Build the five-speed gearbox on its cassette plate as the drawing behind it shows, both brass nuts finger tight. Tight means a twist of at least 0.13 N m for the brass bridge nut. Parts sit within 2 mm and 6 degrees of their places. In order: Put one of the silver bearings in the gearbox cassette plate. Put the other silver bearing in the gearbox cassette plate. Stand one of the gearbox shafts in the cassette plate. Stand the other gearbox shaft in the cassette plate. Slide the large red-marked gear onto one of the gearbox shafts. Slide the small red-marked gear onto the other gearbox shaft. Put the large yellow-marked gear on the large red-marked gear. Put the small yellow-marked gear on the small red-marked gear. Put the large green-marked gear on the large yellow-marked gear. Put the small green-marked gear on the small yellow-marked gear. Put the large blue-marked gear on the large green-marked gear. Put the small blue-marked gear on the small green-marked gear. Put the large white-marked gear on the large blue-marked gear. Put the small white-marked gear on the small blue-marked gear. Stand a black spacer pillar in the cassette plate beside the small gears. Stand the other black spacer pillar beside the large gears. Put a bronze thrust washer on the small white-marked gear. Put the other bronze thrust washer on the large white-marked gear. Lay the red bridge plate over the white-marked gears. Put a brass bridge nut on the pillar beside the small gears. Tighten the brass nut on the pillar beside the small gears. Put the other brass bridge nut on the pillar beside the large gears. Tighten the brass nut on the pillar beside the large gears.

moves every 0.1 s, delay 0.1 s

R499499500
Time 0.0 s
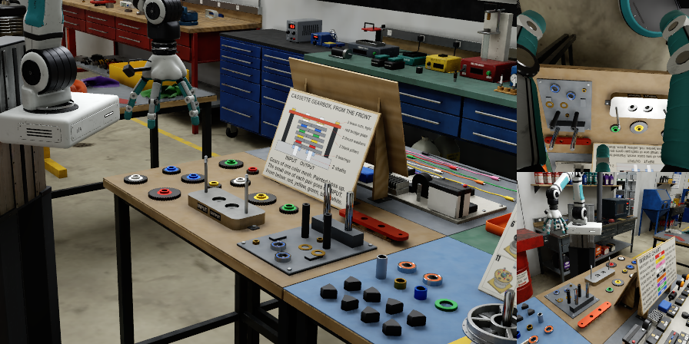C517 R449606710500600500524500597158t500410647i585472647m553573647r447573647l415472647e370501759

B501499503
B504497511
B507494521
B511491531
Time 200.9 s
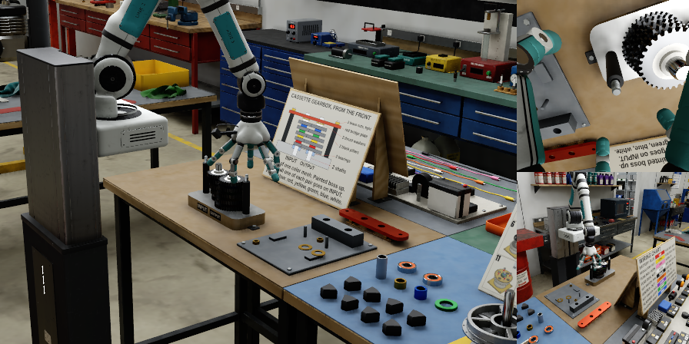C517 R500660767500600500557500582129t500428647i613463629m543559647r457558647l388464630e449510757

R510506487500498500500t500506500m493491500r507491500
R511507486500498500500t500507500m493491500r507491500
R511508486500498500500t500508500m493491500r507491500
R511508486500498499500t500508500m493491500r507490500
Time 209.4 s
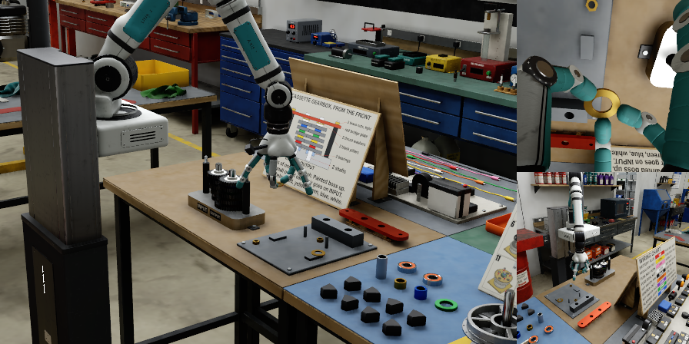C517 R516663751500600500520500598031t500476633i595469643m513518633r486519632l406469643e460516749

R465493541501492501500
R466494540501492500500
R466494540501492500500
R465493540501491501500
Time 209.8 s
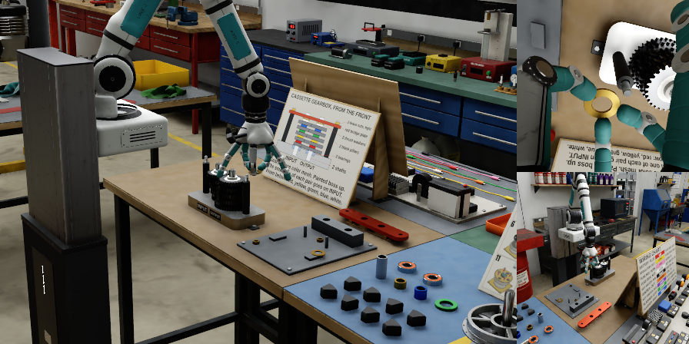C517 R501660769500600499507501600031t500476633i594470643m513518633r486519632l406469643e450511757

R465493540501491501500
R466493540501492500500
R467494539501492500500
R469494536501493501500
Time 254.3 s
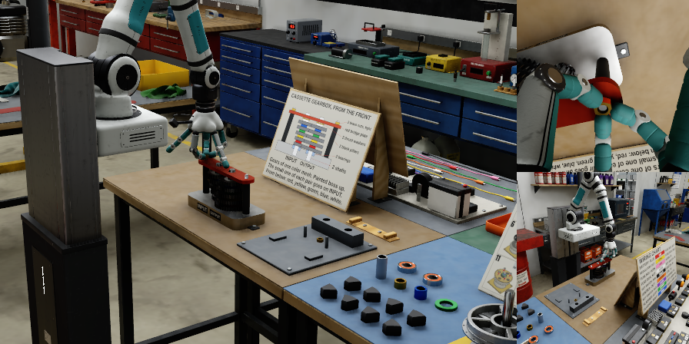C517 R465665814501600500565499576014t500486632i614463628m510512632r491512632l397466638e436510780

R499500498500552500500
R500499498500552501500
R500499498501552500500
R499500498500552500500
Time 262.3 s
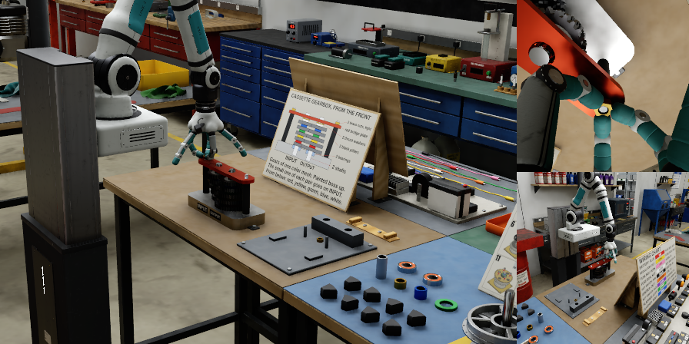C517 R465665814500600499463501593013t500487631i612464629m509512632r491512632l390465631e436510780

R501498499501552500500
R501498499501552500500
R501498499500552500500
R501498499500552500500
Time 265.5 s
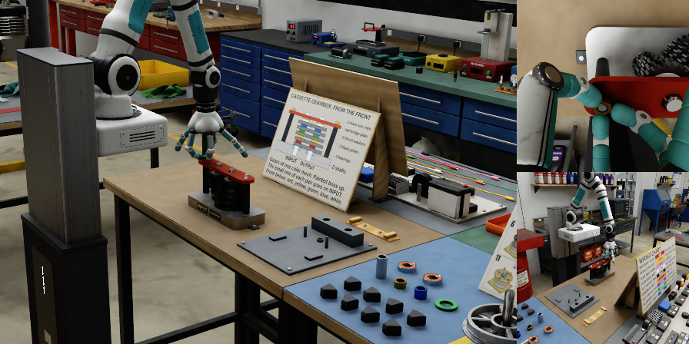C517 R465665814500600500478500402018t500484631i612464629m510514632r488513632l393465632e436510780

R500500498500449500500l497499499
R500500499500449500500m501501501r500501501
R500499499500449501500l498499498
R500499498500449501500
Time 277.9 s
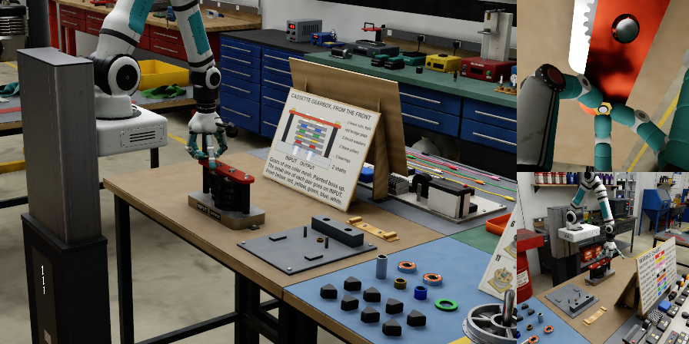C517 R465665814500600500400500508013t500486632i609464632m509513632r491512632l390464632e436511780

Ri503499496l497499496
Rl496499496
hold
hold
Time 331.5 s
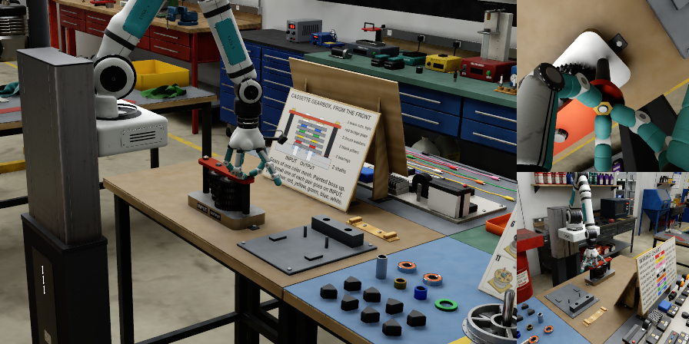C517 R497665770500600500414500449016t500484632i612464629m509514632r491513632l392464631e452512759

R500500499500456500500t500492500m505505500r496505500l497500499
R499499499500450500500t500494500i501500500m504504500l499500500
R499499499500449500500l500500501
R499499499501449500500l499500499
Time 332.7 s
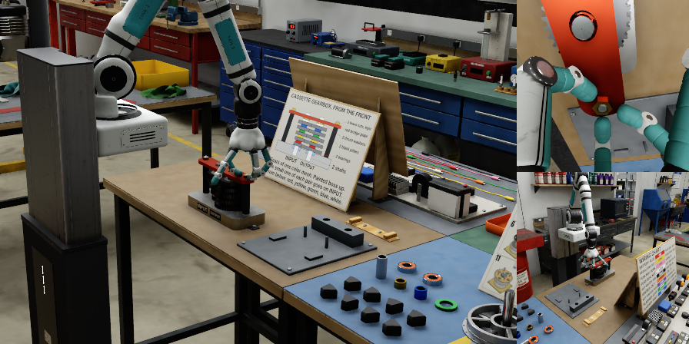C517 R497665770500600500592500461030t500477632i613464629m514518632r486518632l387464629e452512759

R499499499500449500500
R499500499500449500500
R499500499500449500500
R499499499500449501500
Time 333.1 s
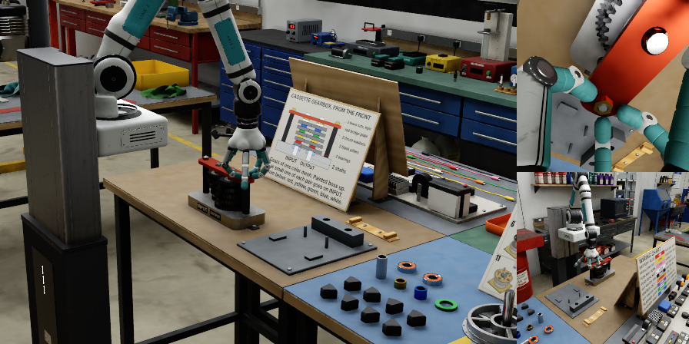C517 R497665770501600500593500537030t500477632i613464629m514518632r486518632l387464629e452512759

R500499499500449500500
R500500500500450500500
R499500500500450500500
R499499499500449500500
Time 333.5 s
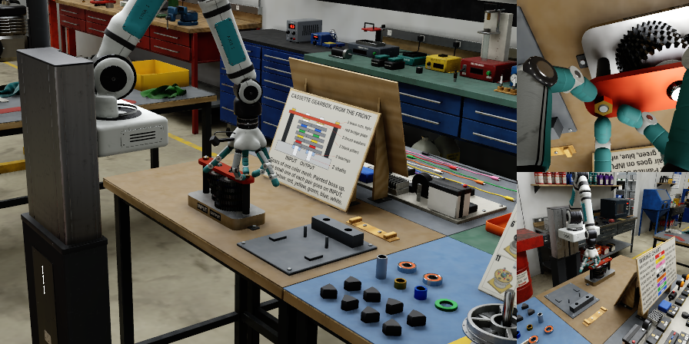C517 R497665770500600500541500591030t500477632i613464629m514518632r486518632l387464629e452512759

R499499499500449500500
R499499499500449500500
R500499499500449500500
R500499499500449500500
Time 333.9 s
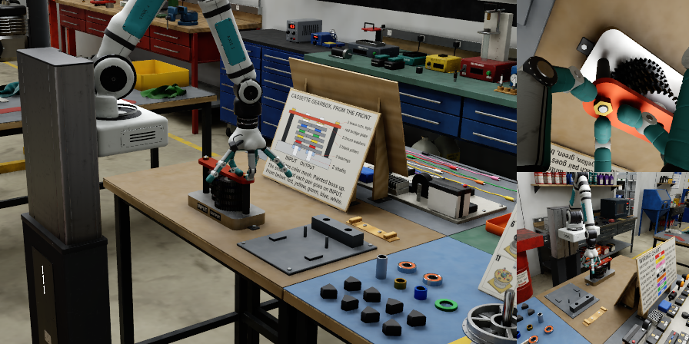C517 R497665770500600500465500594030t500477632i613464629m514518632r486518632l387464629e452512759

R499500499500449500500
R499500499500449500500
R499499499500450500500
R500499499501450500500
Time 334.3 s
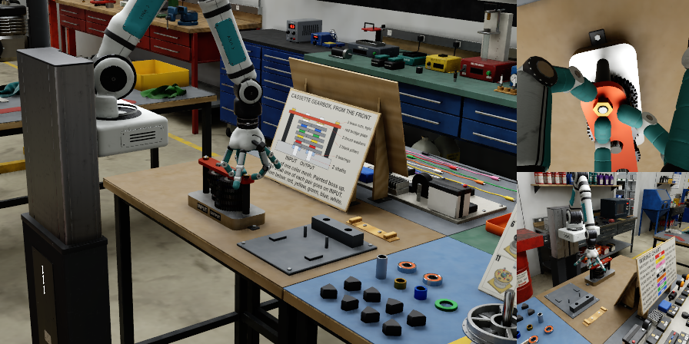C517 R497665770500600500409500542030t500477632i613464629m514518632r486518632l387464629e452512759

R500499499501462500500
R499499499500483500500
hold
hold
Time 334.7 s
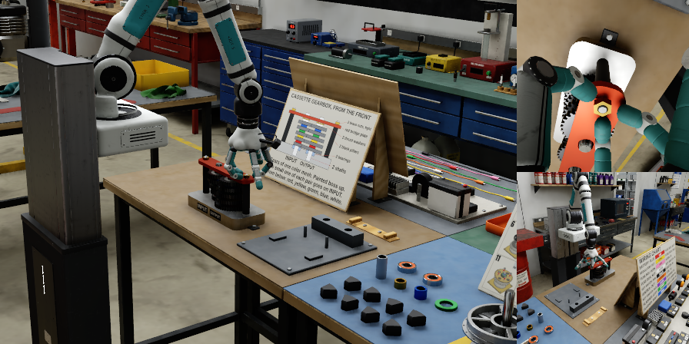C517 R497665770500600500400500500030t500477632i613464629m514518632r486518632l387464629e452512759

hold
R500500499500502500500t500503500m498497500r502497500
Rt500505500m497496500r503497500
R500499499500503500500r503497500
R499499500500503500500t500504500m497496500r503496500
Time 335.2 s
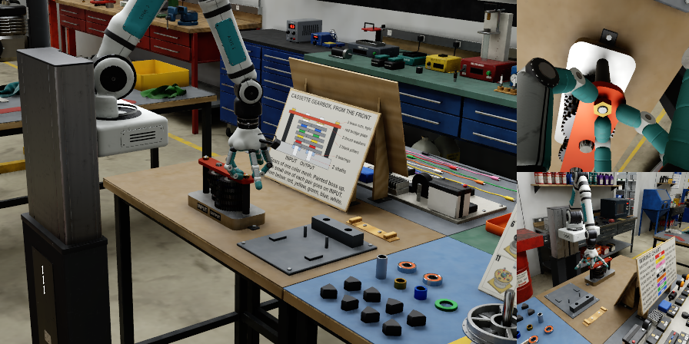C517 R497665770499600500400499501025t500480632i613464629m512516632r488517632l387464629e452512759

R499499500500503500500t500504500m497496500
Rt500504500m497496500r502496500
R500499499500501499500t500504500m499500500r499500500
Rt500502498m498497497r502498498l501500501
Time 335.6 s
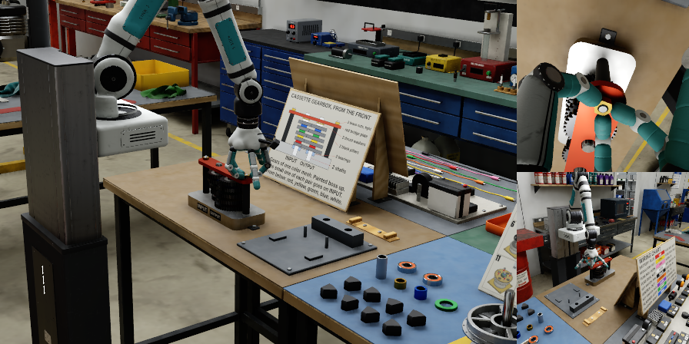C517 R497665770499600500400499505016t500484632i613464629m510513633r490513633l387464629e452512759

R500500499t500509492i497501503m493492492r506492492l503500503
Rt500515486i494502505m490486486r510486487l505501504
Rt500516486i504498495m489485486r511485487l500500499
Ri505498494l499500498
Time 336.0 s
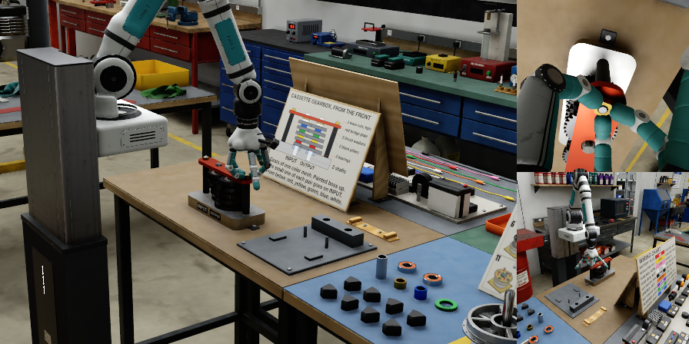C517 R497665770500600500400500506014t500486631i610464632m509512632r491513632l390464631e452512759

Ri502499497r510486487
hold
hold
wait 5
R500499499501522500500
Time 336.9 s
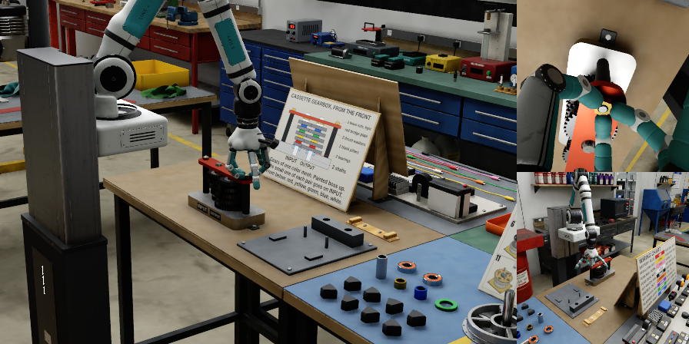C517 R497665770500600500400500506013t500486631i611464630m510512632r491513632l390464630e452512759

R500499499501544500500
R500499499500551500500
R500499499500551500500
R500499499500552500500
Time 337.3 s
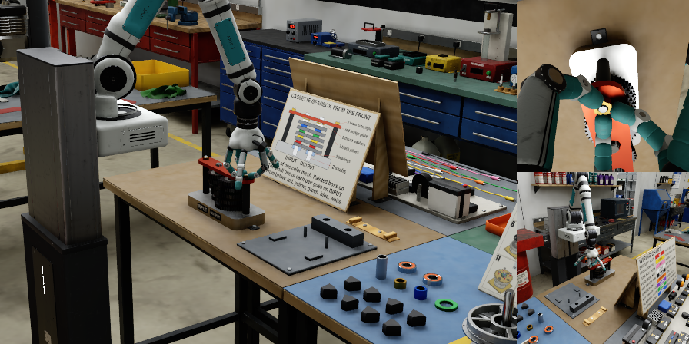C517 R497665770500600500416500555013t500486631i611464630m510512632r492513632l390464630e452512759

R500499499500552500500
R500499499500551500500
R500499499500551500500
R500499499500552500500
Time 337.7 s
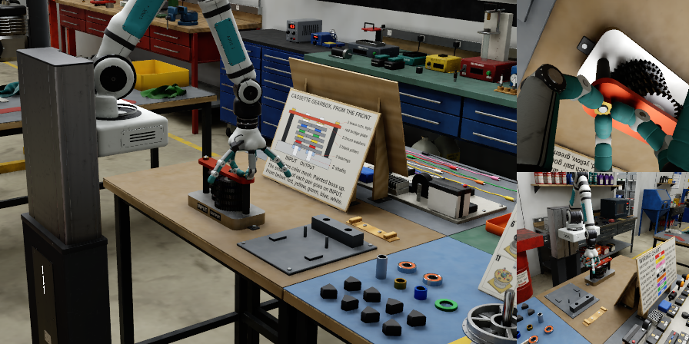C517 R497665770500600500480500598013t500486631i611464630m510512632r492513632l390464630e452512759

R500500499500552500500
R500500499500551500500
R500499499500551500500
R500499499500552500500
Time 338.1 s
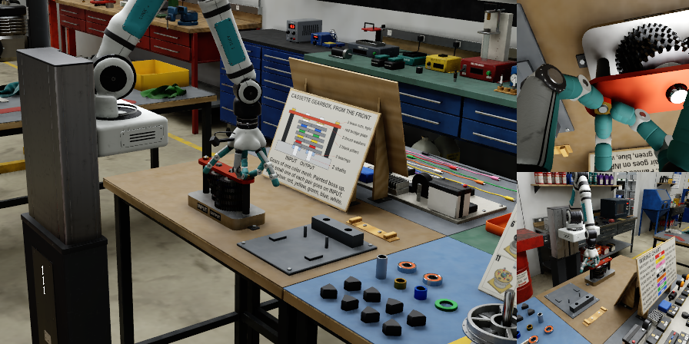C517 R497665770500600500555500584013t500486631i611464630m510512632r492513632l390464630e452512759

R500500499500552500500
R500500499500551500500
R500499499500551500500
R500499499500552500500
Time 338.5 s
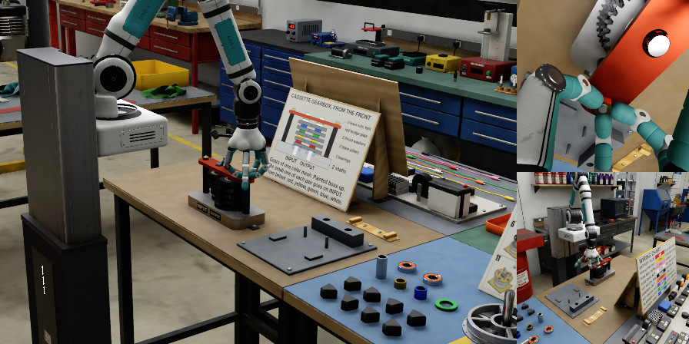C517 R497665770500600500598500520013t500486631i611464630m510511632r492513632l390464630e452512759

R500500499500552500500
R500500499500551500500
R500499499500551499500
R500499499500552499500
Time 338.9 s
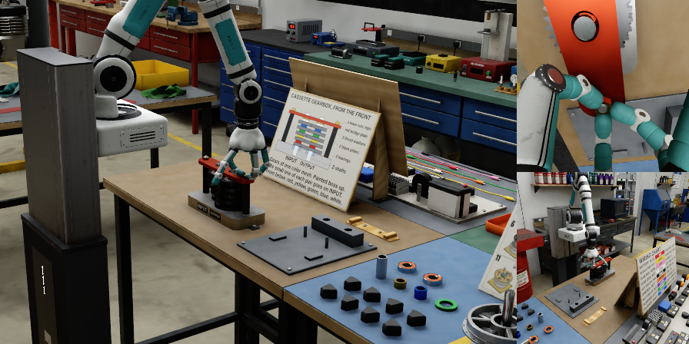C517 R497665770500600500584500445013t500486631i611464630m510511632r491512632l390464630e452512759

R500500499500552500500
R500500499500551500500
R500499499500551500500
R500499499500552500500
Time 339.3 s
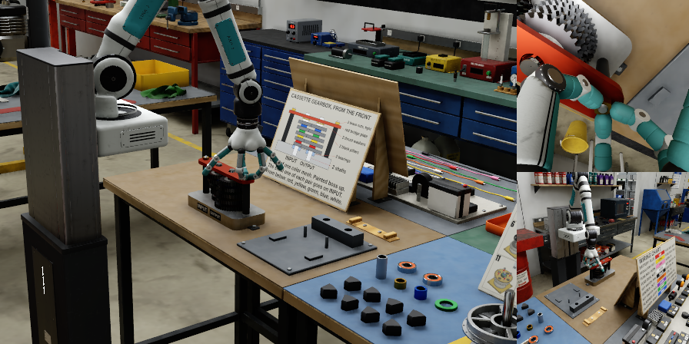C517 R497665770500600499520500402013t500486631i611464630m510511632r491513632l390464630e452512759

R500500499500552500500
R500500499500551500500
R500499499500551500500
R500500499500552500500
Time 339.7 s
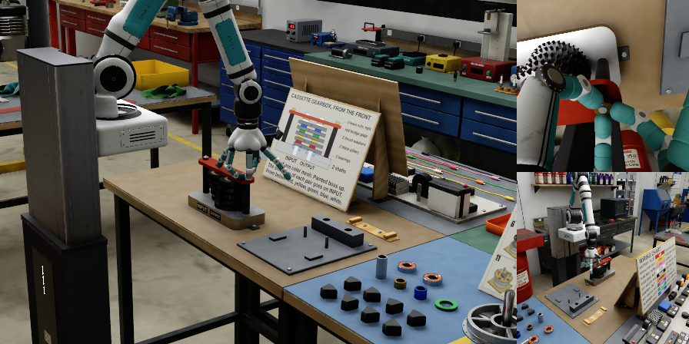C517 R497665770499600500445500416013t500486631i611464630m510511632r491513632l390464630e452512759

R500500499500538500500
R500499499500517500500
hold
hold
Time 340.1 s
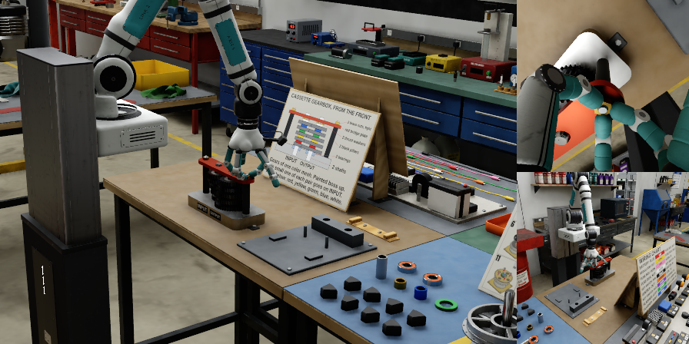C517 R497666770499600500410499457013t500486631i611464630m510511632r491513632l390464630e452512759

R500499499500498499500t500512491m492490491r507490491
R500499499500497499500t500504498m497497498r502497498l499500500
R500499499500497500500t500499500m501500500r500501500l500499500
R500500499500495501500l501500500
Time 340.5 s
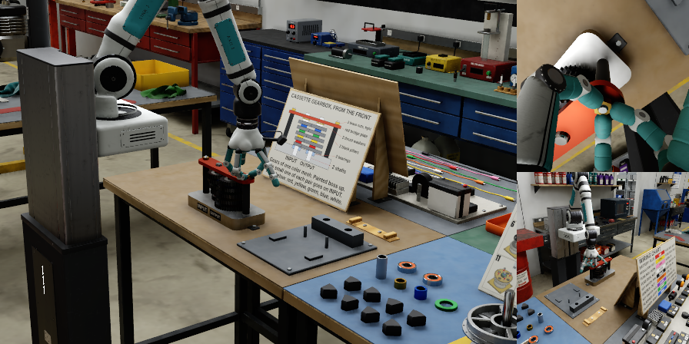C517 R497665770500600500411500455013t500486632i611464630m510512633r491513632l389464630e452512759

R500500499500492500500t500499500m501501500r500501500
R500500499500486500500t500499499
R499500499500471500500t500496499m502503499r498502499
R499500499500456500500t500493500i501500500m503505499r496505499l497500499
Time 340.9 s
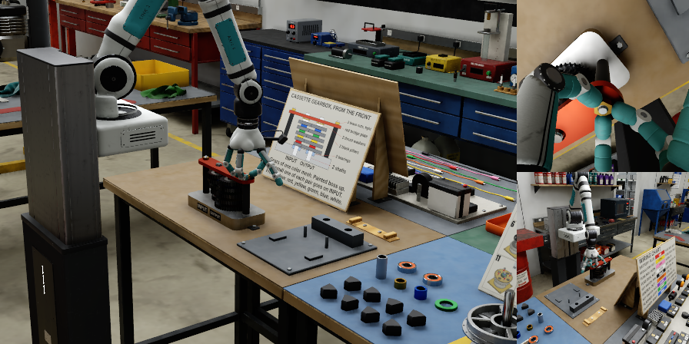C517 R497666770500600500417500444017t500485632i611464630m511513633r490515633l392465631e452512759

R499499499501450500500t500494501l499500500
R499499499501449500500r498502500l500500501
R499499499500448500500m500502501r500500501l499499499
R499499499500448500500l498499499
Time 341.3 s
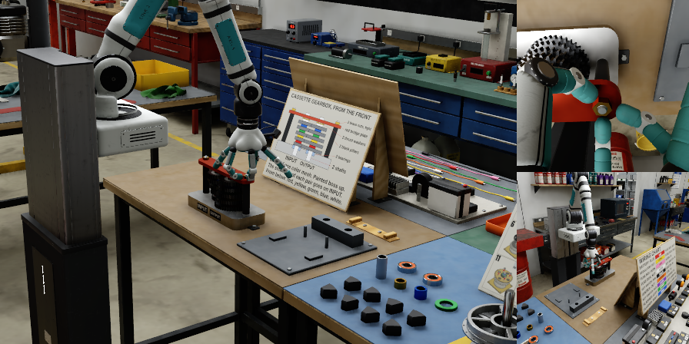C517 R497666770500600500474500403028t500478632i612464629m514517632r487519632l390464631e452512759

R500499499500449500500i501500500l498499498
R500500499500449500500l499500499
R499500499500448500500
R499499499500448500500
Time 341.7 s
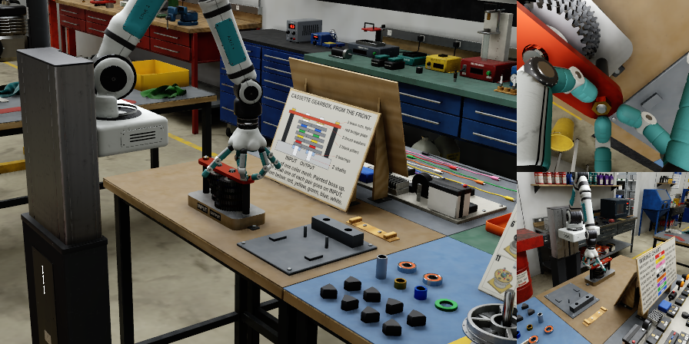C517 R497666770500600500550500414029t500478632i613464629m513518633r487518633l388463630e452512759

R499499499500449500500
R499499499500449500500
R499499499500448500500
R500499500500448500500
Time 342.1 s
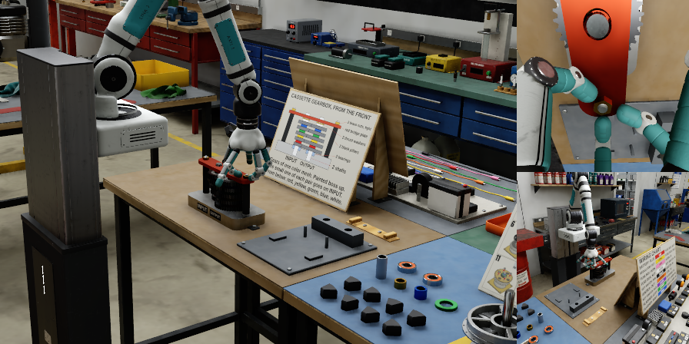C517 R497666770500600500597500474029t500478632i613464629m513518633r487518633l387464629e452512759

R500500500500449500500
R499500499500449500500
R499499499500449500500
R499499499500448500500
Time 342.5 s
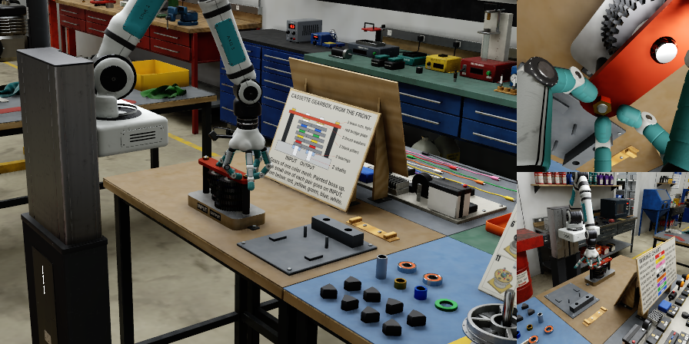C517 R497666770500600500586500550029t500478632i613464629m513518633r487518633l387464629e452512759

R500499499500448500500
R500500499500449500500
R499500499500449500500
R499499499500452500500
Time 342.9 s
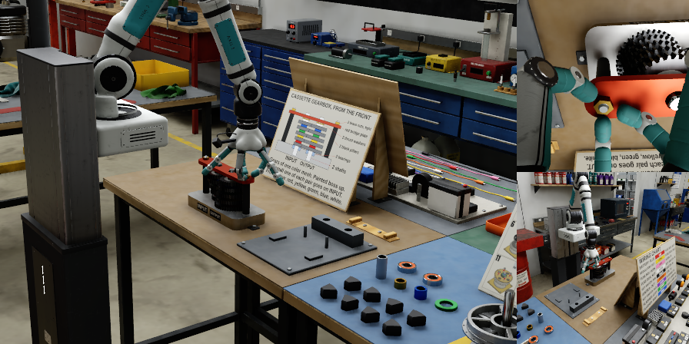C517 R497666770500600500525500597029t500478632i613464629m513518633r487518633l387464629e452512759

R499499499500470500500
hold
R500499499500499500500
hold
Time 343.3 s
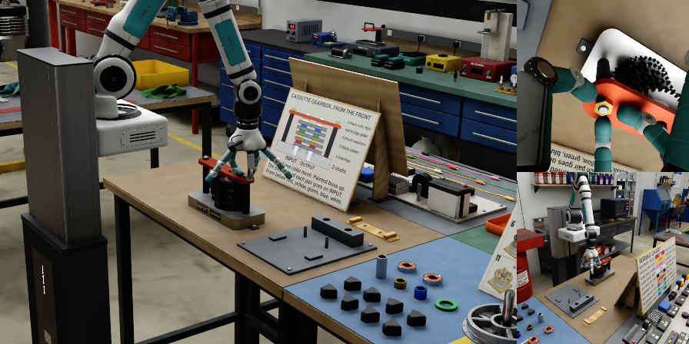C517 R497666770500600500480500598029t500478632i613464629m513518633r487518633l387464629e452512759

Rt500501501m499498500r501499500
R499500499500501500500t500505501m497496500r503496500
R499500499500502500500t500505500m497496500
R499499500500503500500t500505500m497495500r503496500
R499499500500503500500t500505500m497495500r503496500
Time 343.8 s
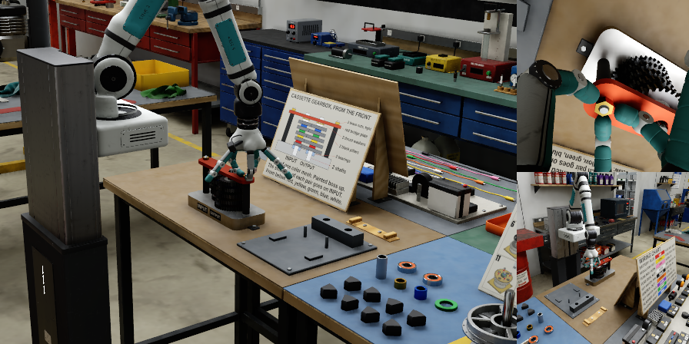C517 R497666770500600500481500598021t500482633i613464629m511515633r489515633l387464629e452512759

R499499499500503500500t500505500m497495500r503496500
Rt500500499m499499500r501498500
R500500499500501500500t500507494i498500502m495494494r504494495l502500502
Rt500514488i495501504m492489488r508489489l503501503
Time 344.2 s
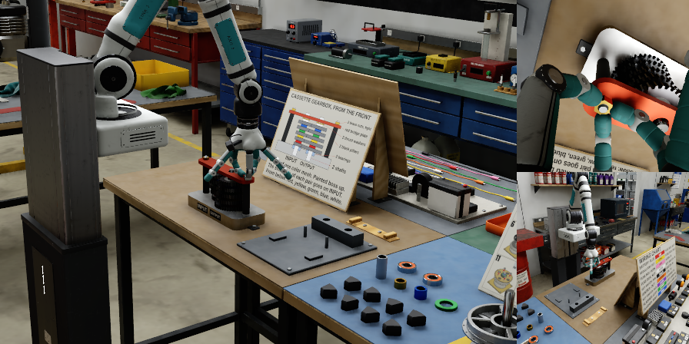C517 R497665770500600500485500599015t500485634i613464629m509512634r491513634l387464629e452512759

Rt500519484i494501505m489485484r511485484l506502505
Rt500518485i494502505r510486486l506502505
Ri504499496l498499497
Ri505499495
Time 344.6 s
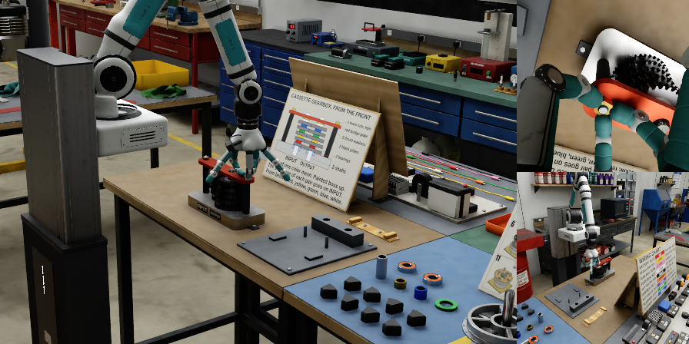C517 R497666770500600500485500599013t500486632i607465634m509512633r492513632l393465633e452512759

Ri504499495
hold
Rl499500499
hold
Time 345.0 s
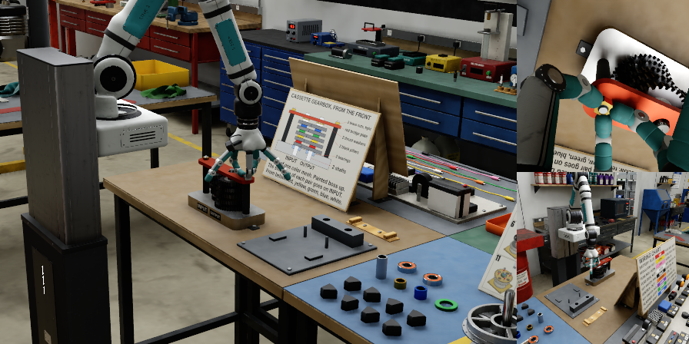C517 R497666770500600500485500599013t500486632i610465631m509512633r492513632l390464630e452512759

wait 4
R500499499500522500500
R500499499500543500500
R500499499500550499500
R500499499500551499500
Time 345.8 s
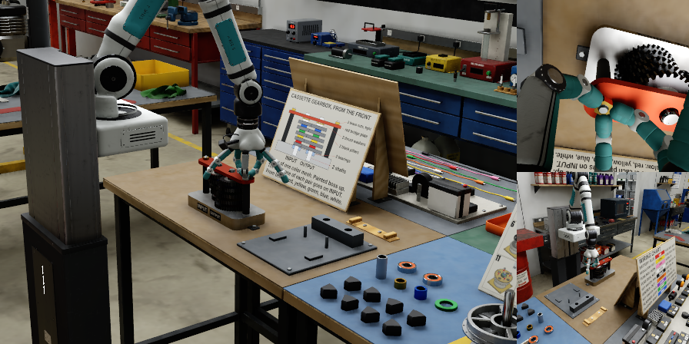C517 R497666770500600500517500598013t500486632i609465631m509512633r492513632l390464630e452512759

R500499499501551500500
R500499499501551500500
R500499499500551500500
R500499500500551500500
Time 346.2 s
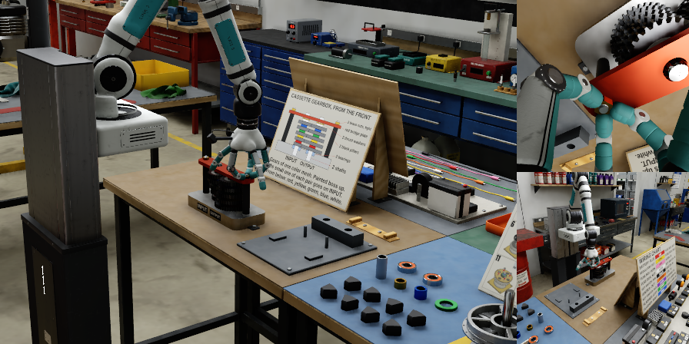C517 R497666770500600500581500558013t500486632i609465631m510512633r492513632l390464630e452512759

R500499500500551500500
R500499500500551500500
R500499500500550500500
R500499499500550499500
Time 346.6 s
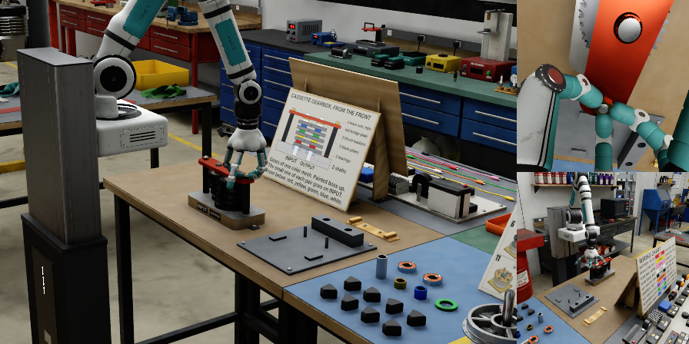C517 R497666770500600500599500484013t500486632i609465631m509512633r492513632l390464630e452512759

R500499499500551499500
R500499500500551500500
R501499500500551500500
R501499499500550500500
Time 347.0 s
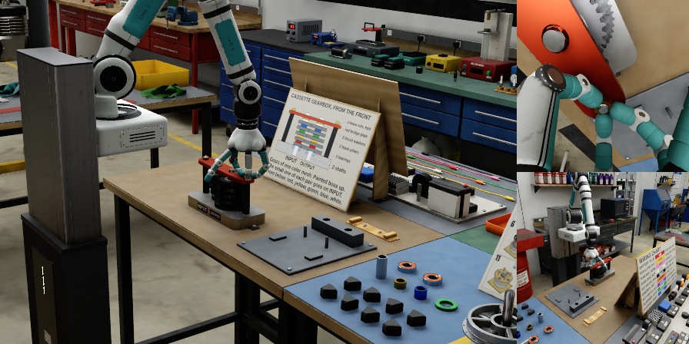C517 R497666770500600500560500420013t500486632i609465631m509512633r492513632l390464630e452512759

R500499499500544500500
R500499499500537500500
R500499499500532500500m487487485
R500499499500530500500
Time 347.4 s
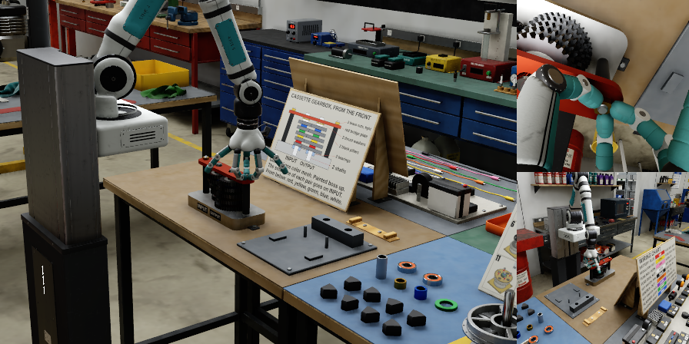C517 R497666770500600500498500400013t500486632i609465631m510510633r493513632l390464630e452512759

R500499499500528500500
R500499499500526500500r507484486
R501499499500524500500
R501499499500523500500
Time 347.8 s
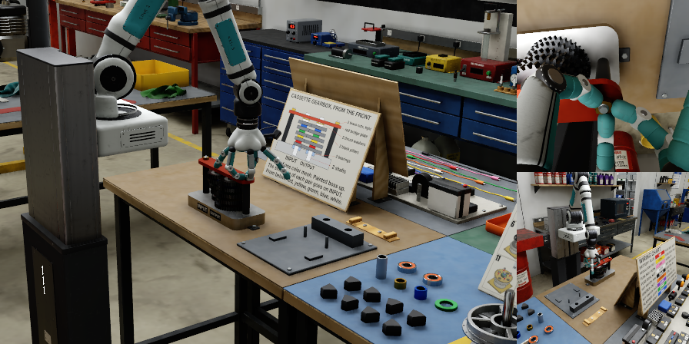C517 R497666771499600500457499410014t500486633i609465631m512510633r494514632l390464630e452512759

R501499498500523499500
R502499498500521499500
R501499498500512500500
R501499498500504500500
